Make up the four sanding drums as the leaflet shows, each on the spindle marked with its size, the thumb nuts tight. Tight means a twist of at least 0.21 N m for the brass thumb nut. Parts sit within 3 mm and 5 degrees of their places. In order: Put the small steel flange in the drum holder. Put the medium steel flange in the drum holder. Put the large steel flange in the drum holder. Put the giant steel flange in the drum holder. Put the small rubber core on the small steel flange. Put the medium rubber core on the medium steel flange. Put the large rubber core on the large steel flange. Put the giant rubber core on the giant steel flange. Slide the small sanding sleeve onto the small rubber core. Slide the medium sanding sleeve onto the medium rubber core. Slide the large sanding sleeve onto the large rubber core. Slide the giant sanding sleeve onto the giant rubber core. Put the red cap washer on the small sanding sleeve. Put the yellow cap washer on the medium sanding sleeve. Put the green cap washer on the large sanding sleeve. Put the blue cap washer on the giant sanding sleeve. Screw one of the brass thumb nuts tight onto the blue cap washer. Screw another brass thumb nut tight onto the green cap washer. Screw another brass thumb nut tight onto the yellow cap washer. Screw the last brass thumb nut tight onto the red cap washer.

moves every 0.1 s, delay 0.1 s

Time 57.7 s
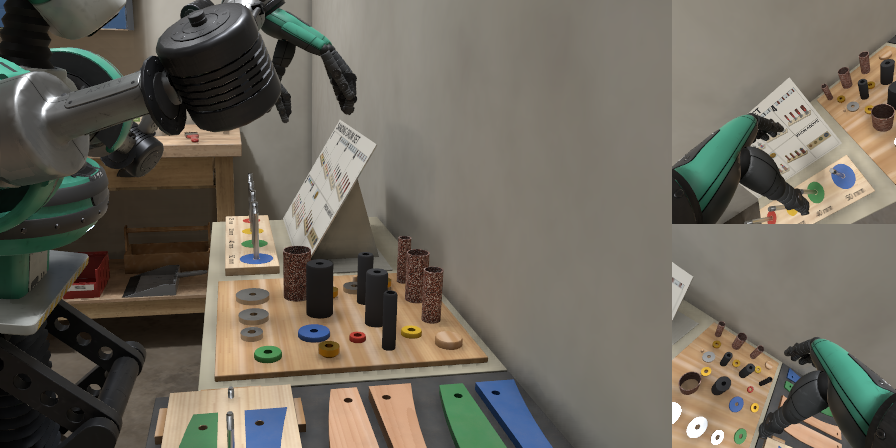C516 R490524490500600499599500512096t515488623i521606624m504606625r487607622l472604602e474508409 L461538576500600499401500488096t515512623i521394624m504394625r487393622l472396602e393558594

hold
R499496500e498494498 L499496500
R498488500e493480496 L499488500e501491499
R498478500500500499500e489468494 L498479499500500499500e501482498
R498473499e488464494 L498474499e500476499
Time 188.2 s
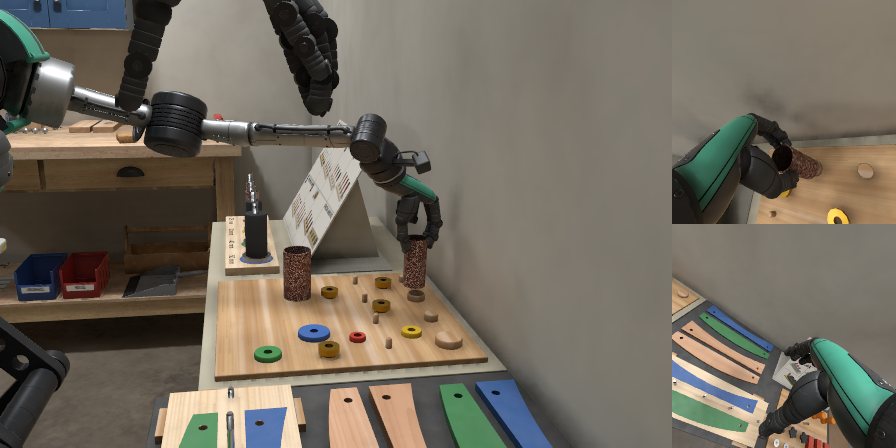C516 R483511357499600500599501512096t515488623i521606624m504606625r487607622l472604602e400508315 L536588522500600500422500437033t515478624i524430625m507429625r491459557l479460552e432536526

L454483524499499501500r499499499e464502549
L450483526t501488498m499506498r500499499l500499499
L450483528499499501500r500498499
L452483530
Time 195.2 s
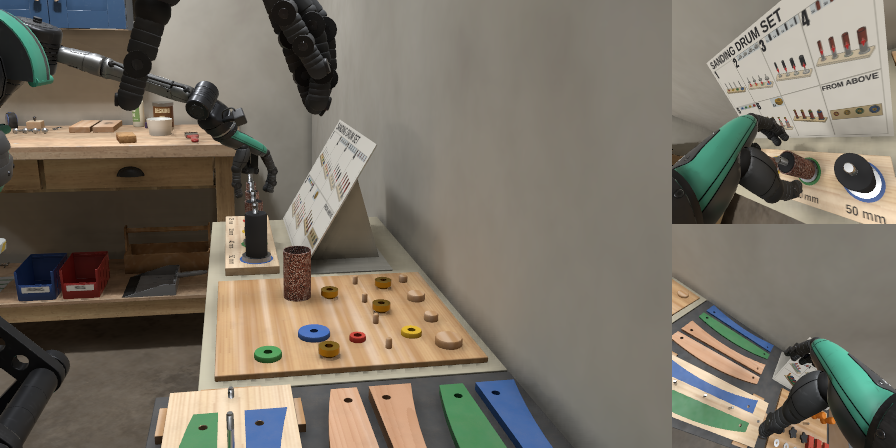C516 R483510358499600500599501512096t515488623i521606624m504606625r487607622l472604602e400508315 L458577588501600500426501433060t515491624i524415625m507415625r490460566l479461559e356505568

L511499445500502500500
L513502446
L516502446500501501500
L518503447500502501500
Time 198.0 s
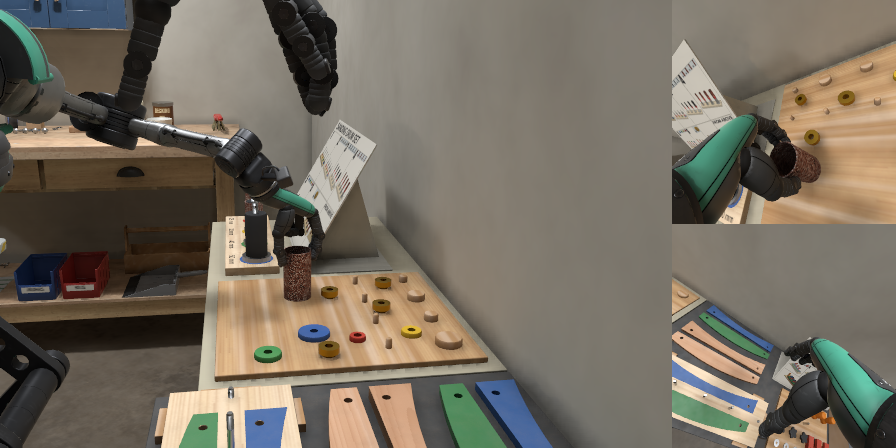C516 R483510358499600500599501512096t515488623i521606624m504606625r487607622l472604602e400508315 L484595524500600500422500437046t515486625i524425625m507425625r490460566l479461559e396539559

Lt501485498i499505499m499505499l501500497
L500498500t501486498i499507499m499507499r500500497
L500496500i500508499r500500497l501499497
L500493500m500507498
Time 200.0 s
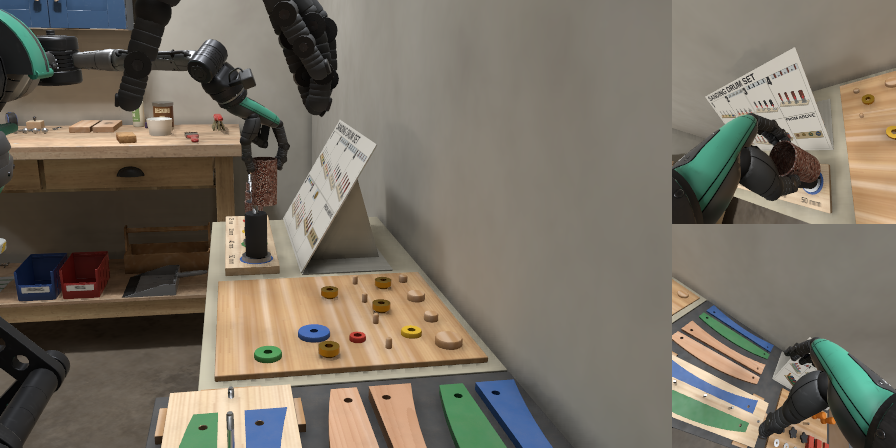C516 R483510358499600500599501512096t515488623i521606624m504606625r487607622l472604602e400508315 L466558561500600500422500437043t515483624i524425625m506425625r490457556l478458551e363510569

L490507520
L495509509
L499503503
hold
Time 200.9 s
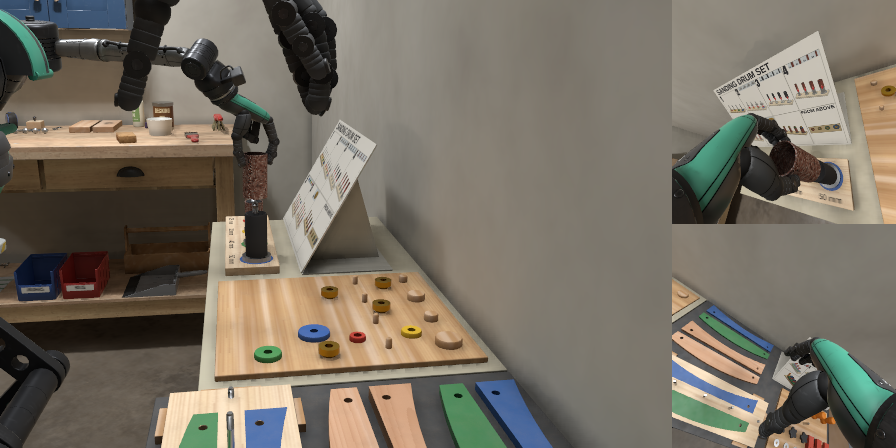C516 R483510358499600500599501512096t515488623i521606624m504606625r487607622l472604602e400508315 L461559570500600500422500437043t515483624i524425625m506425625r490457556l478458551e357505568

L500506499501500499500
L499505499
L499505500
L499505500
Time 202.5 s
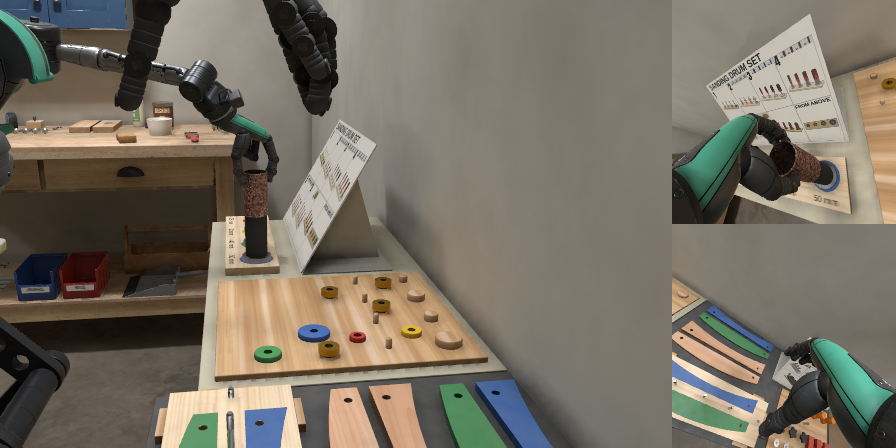C516 R483510358499600500599501512096t515488623i521606624m504606625r487607622l472604602e400508315 L461568570502600502423502437043t515483624i524425625m506425625r490457556l478458551e357505568

hold
hold
hold
L500506500
L500514500
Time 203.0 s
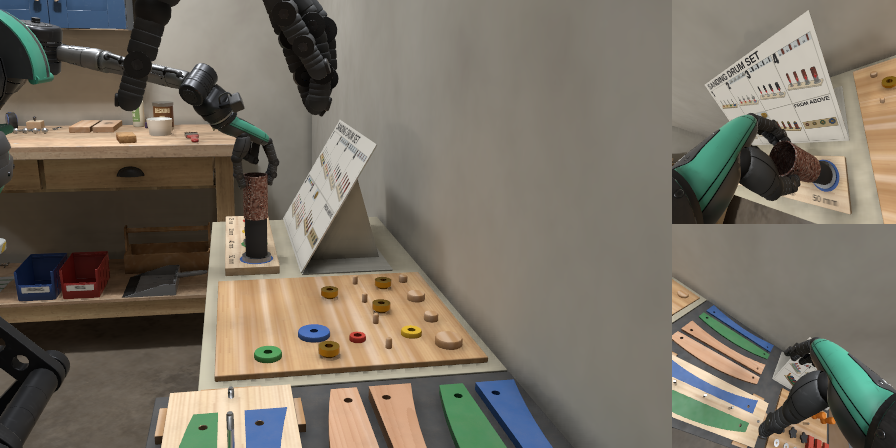C516 R483510358499600500599501512096t515488623i521606624m504606625r487607622l472604602e400508315 L461570570502600502423502437043t515483624i524425625m506425625r490457556l478458551e357506568

L500524500
L500531500
L500533500
L500531500
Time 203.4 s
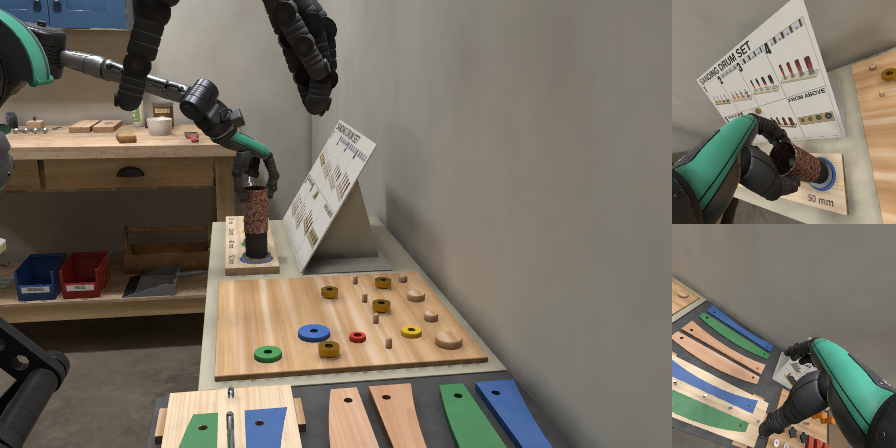C516 R483510358499600500599501512096t515488623i521606624m504606625r487607622l472604602e400508315 L461578570501600502423502437043t515483624i524425625m506425625r490457556l478458551e359507569

L500524500
L500517499t501490499i499506499m500505499
L500508500t500496500i500502500m500502500
L500503500t500501500i500499500m500499500
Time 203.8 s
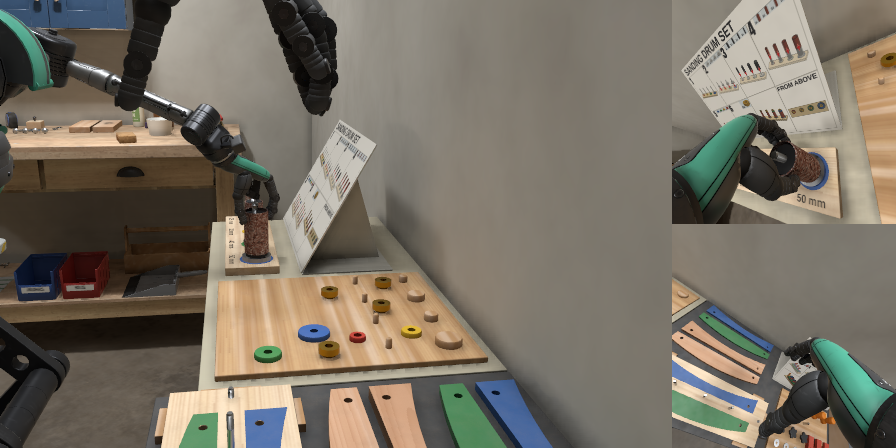C516 R483510358499600500599501512096t515488623i521606624m504606625r487607622l472604602e400508315 L461588570501600501423502437043t515483624i524425625m506425625r490457556l478458551e362510569

L500501500t500501500i500498500m500498500
Lt500501500i500498500m500498500
Lt500502500i500497500m500497500
Lt500505500i500494500m500495500r500501501l500501501
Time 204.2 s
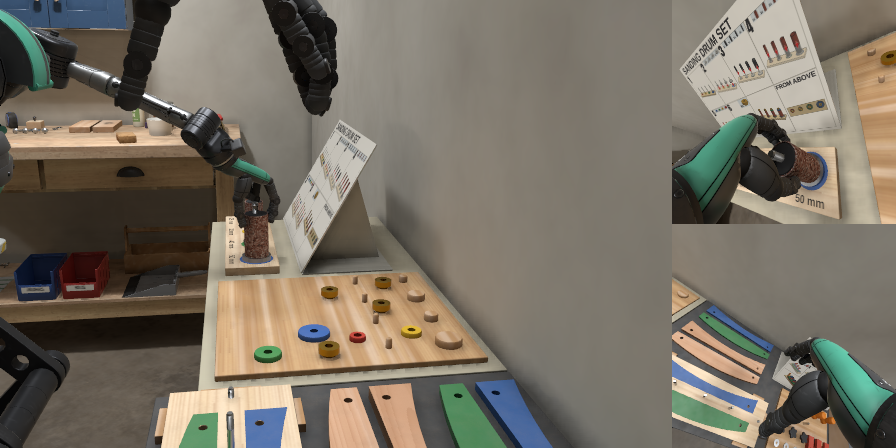C516 R483510358499600500599501512096t515488623i521606624m504606625r487607622l472604602e400508315 L461590570501600502423502437048t514486625i524423625m506423625r490457556l478458551e362511569

Lt501506500i500493500m500494500r500501502
Lt501504500i500495500m500495500r500502506l500501504
L500499500r500501504l500501504
L500489500r500503504l501501506
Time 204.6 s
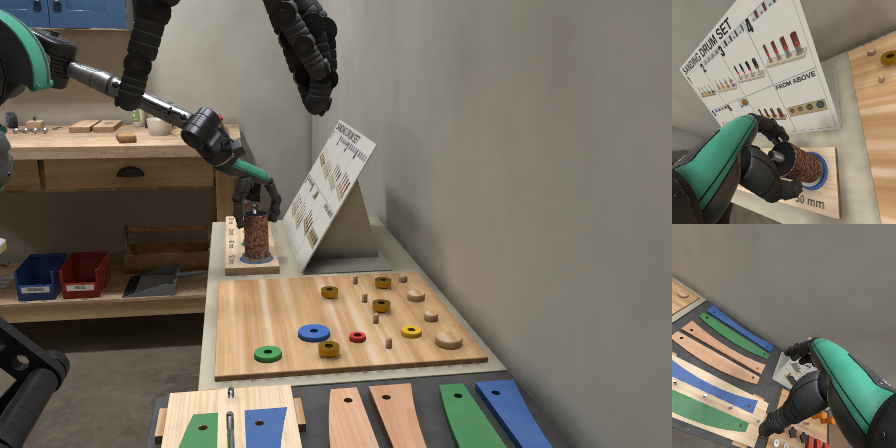C516 R483510358499600500599501512096t515488623i521606624m504606625r487607622l472604602e400508315 L461590570501600502423502437059t515491625i524416625m506417625r490458558l478459552e362511569

L500475500r500501505l500500503
L499465500l500500503
L499463500t500499500e490493498
L499474500
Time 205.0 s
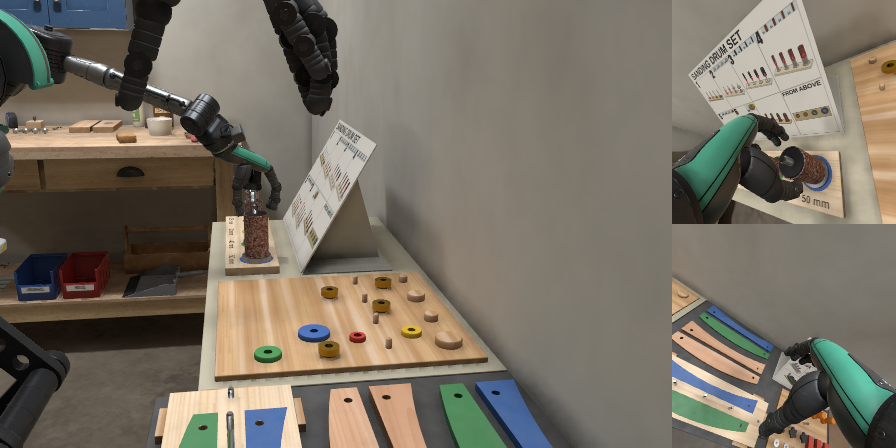C516 R483510358499600500599501512096t515488623i521606624m504606625r487607622l472604602e400508315 L461583570502600502423502437060t515491625i524416625m506416625r490460564l478460557e360508569

L500489499r500500501
Ll501501501
hold
hold
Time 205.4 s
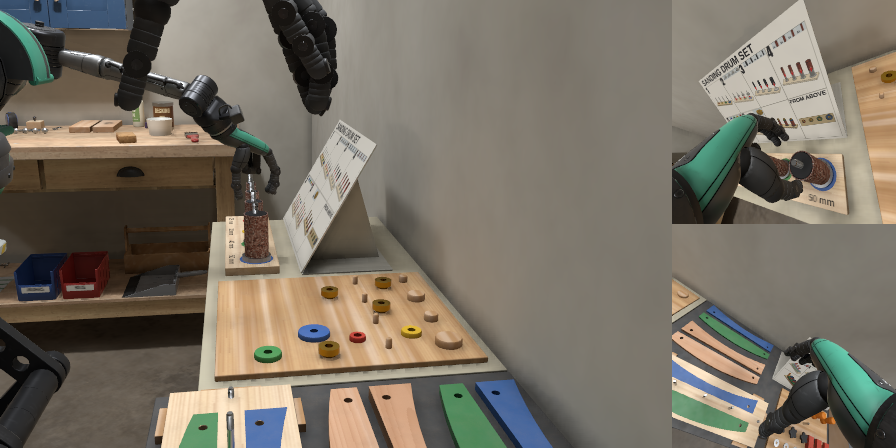C516 R483510358499600500599501512096t515488623i521606624m504606625r487607622l472604602e401509315 L461575570502600502423502437060t515491625i524416625m506416625r490460566l478460559e358507568

Lt500502500i499498500m500503499
Lt500507501i497491501m499517492
Lt500515500i495485500m499532476
Lt500518498i494486499m500535462
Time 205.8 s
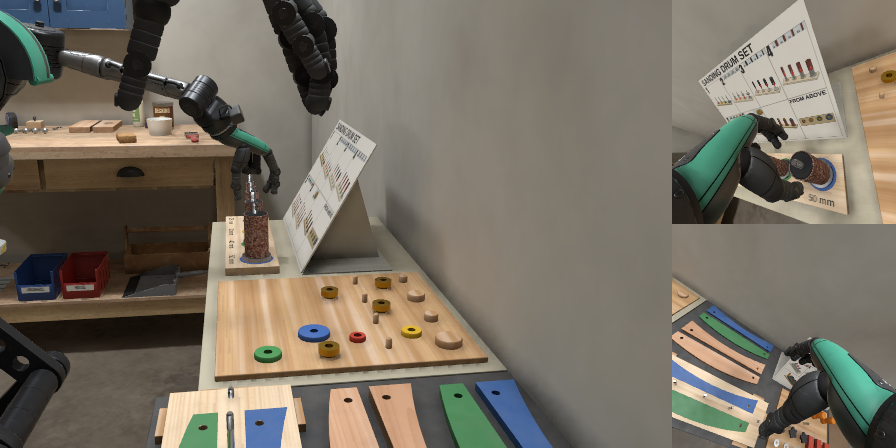C516 R483510358499600500599501512096t515488623i521606624m504606625r487607622l472604602e401509315 L461575570502600502423502437062t515495625i522410626m506427621r490460566l479461559e358507568

Lt500514497i494488497m500522459
Lt500508498m501508474
L500499500m501502488
Lm500501496
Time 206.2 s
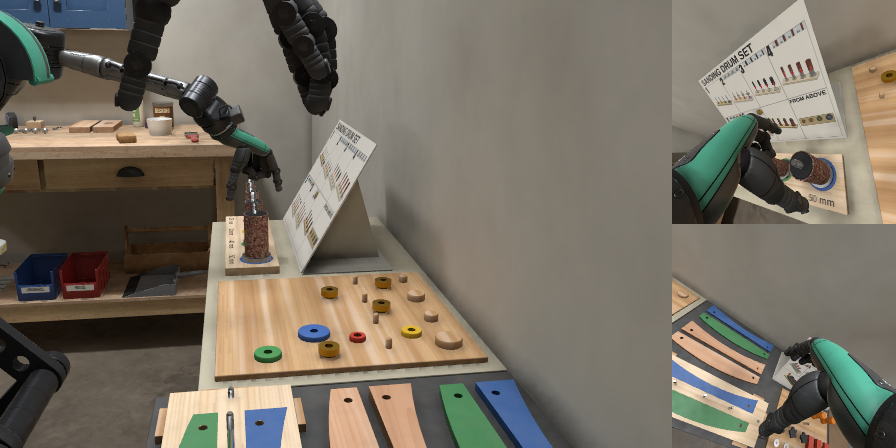C516 R483510358499600500599501512096t515488623i521606624m504606625r487607622l472604602e401509315 L461575570502600502423502437071t515512623i515395624m506455577r490460566l479461559e358507568

Lm500501498
L501498498t500496502i500504502
L505495490500501500500
L511496480t500493502i500507502
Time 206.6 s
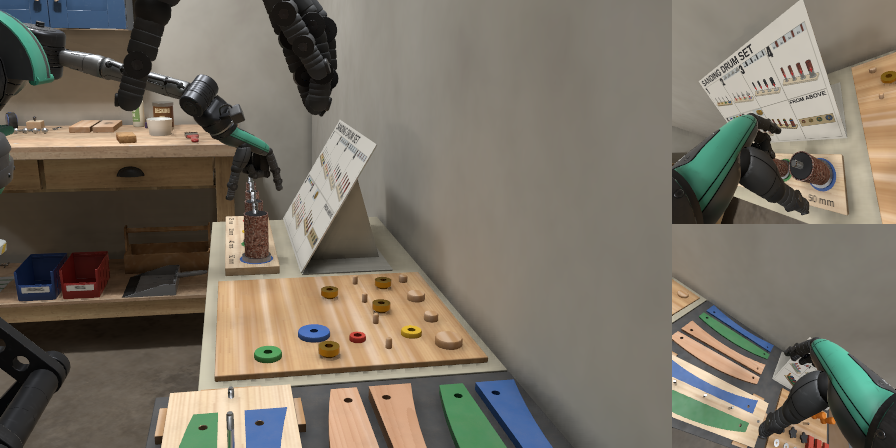C516 R483510358499600500599501512096t515488623i521606624m504606625r487607622l472604602e401509315 L461574569502600502423502437069t515511623i515396624m506457574r490460566l479461559e358507568

L518502468500502500500t500492502i500509502m500500499r500500499
L523510459500503500500t500499500i500501500m500500501r500499500
L526515455500504500500t500497499i500503499m500500501r500499500
L526517455500504500500t500494499i500506499
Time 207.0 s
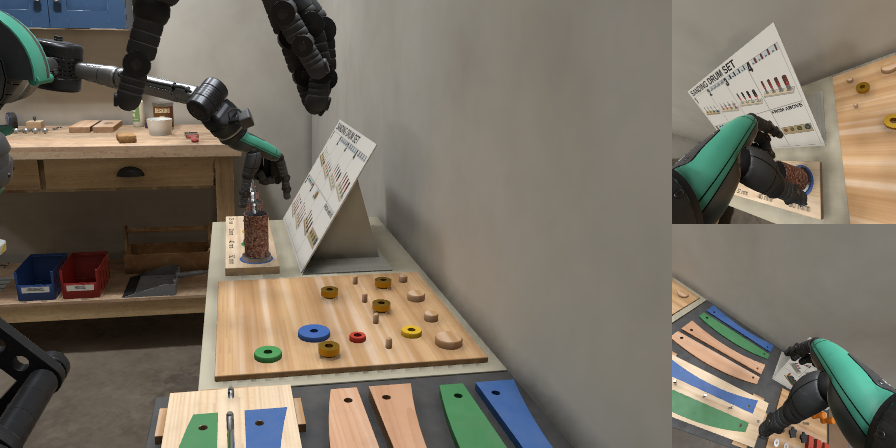C516 R483510357499600500599501512096t515488623i521606624m504606625r487607622l472604602e400509315 L469576555501600501420502439060t515505625i515403626m506457574r490460566l479461559e366514570

L525518455500504500500t500491498i500509496e539529494
L525518455500504500500t500490493i500506497m500500499r500501500
L525518455500505500500t500492492i500505492
L524519455500505500500t500493489i500508487
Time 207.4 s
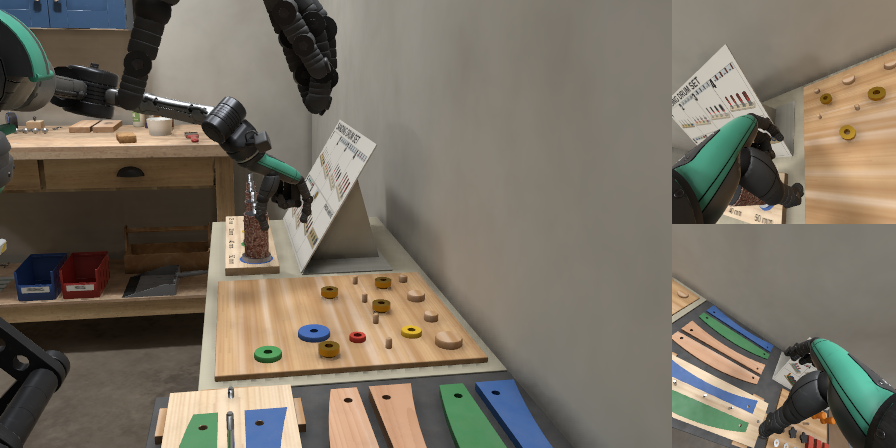C516 R483510358499600500599501512096t515488623i521606624m504606625r487607622l472604602e400509315 L479584537501600501417501444044t515493621i515412622m506457574r490460566l479461559e382526567

L525519455500505500500t500495491i500504493
L525519456500504500500t501494491i501506491
L525518456500505500500t501494494
L525518456500505499500t501491496i501508495e534518474
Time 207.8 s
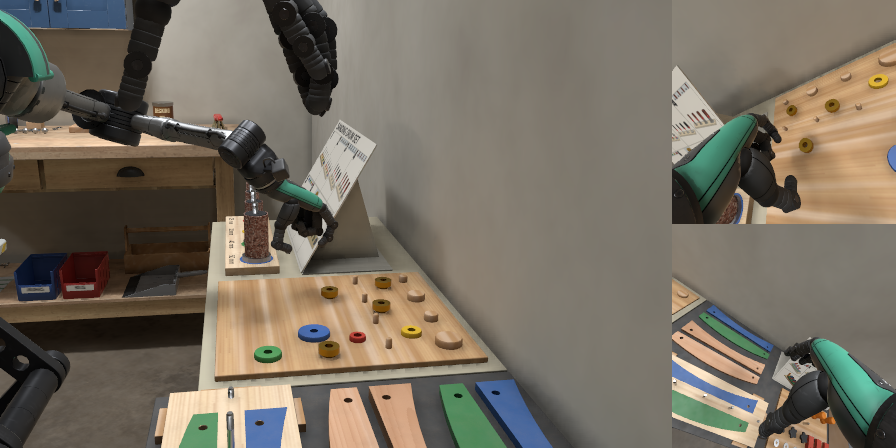C516 R483510358499600499599501512096t515488623i521606624m504606625r487607622l472604602e400509315 L489592519500600500414500449032t516486609i516421610m506457574r490460566l479461559e397538560

L525518455500505499500t500495499i499500500e533515471
L525518455500504500500t500497499i500503499m500500499r500499499l500500499e532515468
L524519455500504500500t500499500i500504500m500500501r500499500l500499500e530515466
L524519456500504499500t501498500m500500501l500500501e527513465
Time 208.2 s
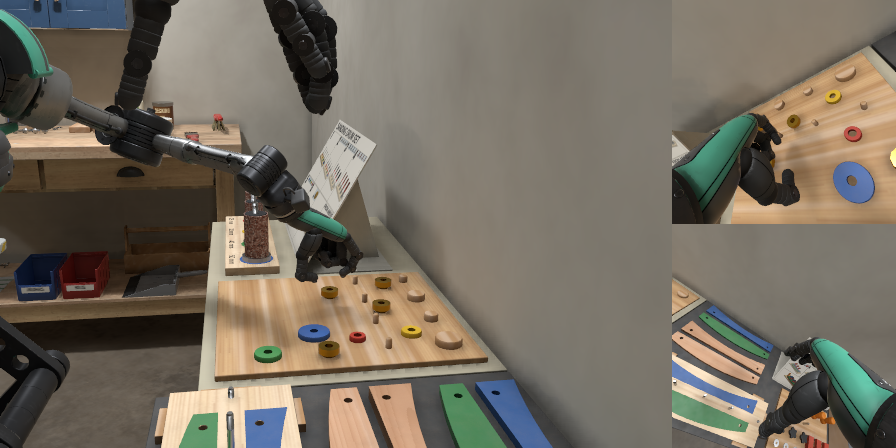C516 R483510358499600500599501512096t515488623i521606624m504606625r487607622l472604602e400508315 L499600500499600500411500455023t516479607i516425608m506457574r490460566l479461559e411545548

L524519458500503499500t500498500i500505500m500500501r500500501l500500501
L521517463500502499500t500498500i500503500
L516517471500502499500
L511513480i500502499
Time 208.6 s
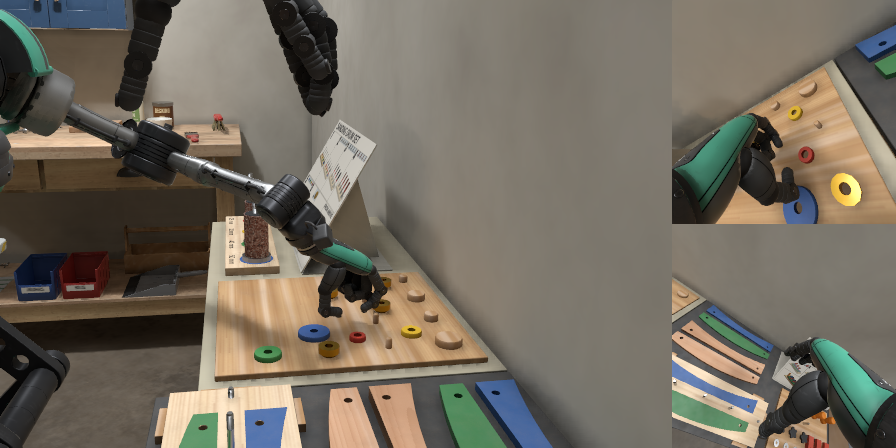C516 R483510357499600500599501512096t515488623i521606624m504606625r487607622l472604602e400508315 L508608483500600500409500459018t517477607i517431608m506457575r490460566l479461560e422550533

L505507491t500501500i500500499
Lt500500499i500501500
Lt500499500i500499501
hold
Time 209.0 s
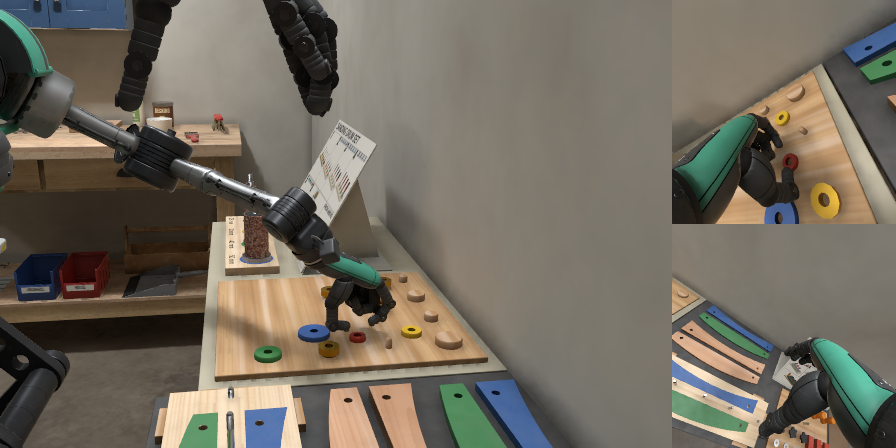C516 R483510357499600500599501512096t515488623i521606624m504606625r487607622l472604602e400508315 L510610480500600500409500460018t517477606i517431607m506457575r490460566l479461560e424551527

L500502500
L500507500
L499511501
L499511501
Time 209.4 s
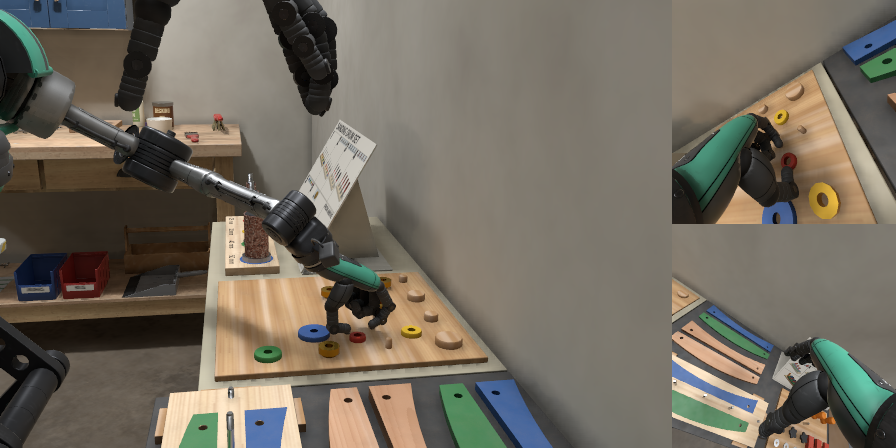C516 R483510357499600500599501512096t515488623i521606624m504606625r487607622l472604602e400508315 L510612480500600500409500460017t517476607i517431608m506457575r490460566l479461560e424552527

L500508501
L501504500
Lt501496500i501505500
L500501500t501495500
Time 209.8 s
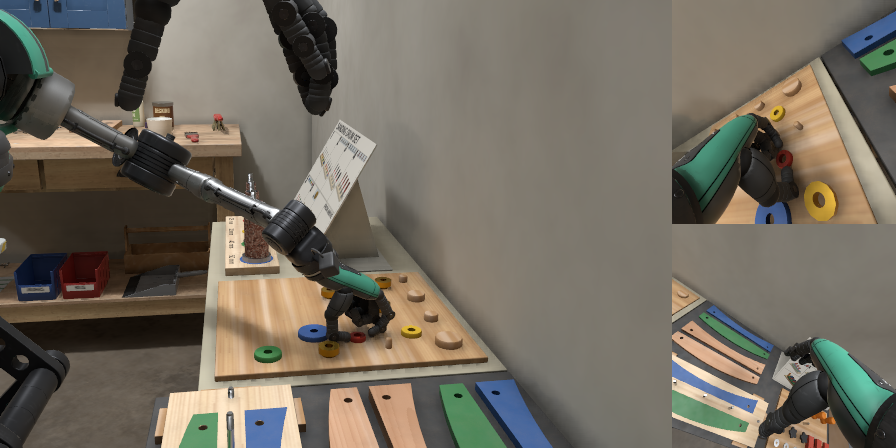C516 R483510358499600500599501512096t515488623i521606624m504606625r487607622l472604602e400508315 L510615480500600500409500459017t517476607i517431608m506457575r490460566l479461560e423553526

Li501505500
L499501500i500505500
L500501500t500501499i500502499
Lt500499499i500504498m500500498r500500498l500500498
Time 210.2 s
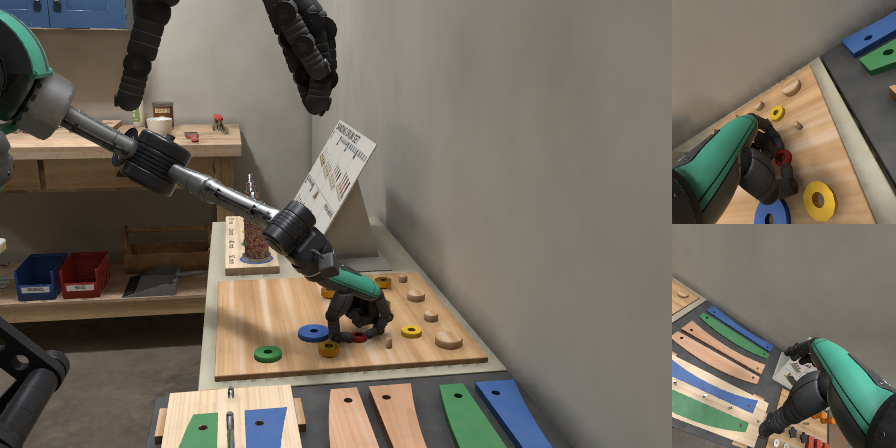C516 R483510357499600500599501512096t515488623i521606624m504606625r487607622l472604602e400508315 L510616480501600500409501460011t517472607i518436609m506457575r490460566l479461560e423553526

Lt500496498i501505497m500500497r500500497l501500497
Lt500495498m500500497
Lt500494498i501507498m500500497r500500497l501499497
Li501506498m500500497r500500497
L500499500t500496498m500500497l500500498
